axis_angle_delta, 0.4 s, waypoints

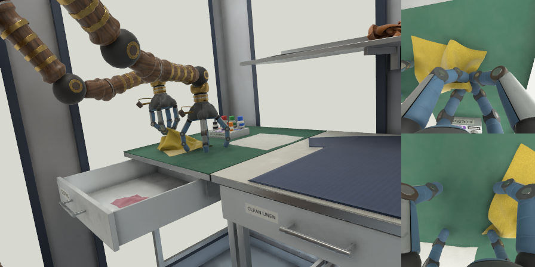R 751 37 825, -5 -7 -100, 66 75 -8, 142, tips 0 -79 179, 79 0 179, -1 82 178, -79 0 179. L 717 265 874, 0 -12 -99, -63 78 -9, 5, tips 0 14 174, 12 2 173, -1 -10 173, -9 1 172. Base. Camera 1 -883 1083, 61 77 -17, 77 -63 -11

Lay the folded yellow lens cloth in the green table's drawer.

right position: 0.0 0.1 1.7; rotation: -0.77 0.60 -0.19 0.4; gripper: 13.4; thumb: 0.0 0.3 0.0; index: -0.5 0.0 0.0; middle: 0.1 -0.5 0.0; ring: 0.5 0.0 0.0
left position: 0.0 0.0 0.0; gripper: 0.0; thumb: 0.0 -1.3 -0.8; index: -2.0 -0.2 -1.4; middle: 0.1 2.0 -1.3; ring: 1.8 -0.1 -1.2
base: 0.0 0.0 0.0
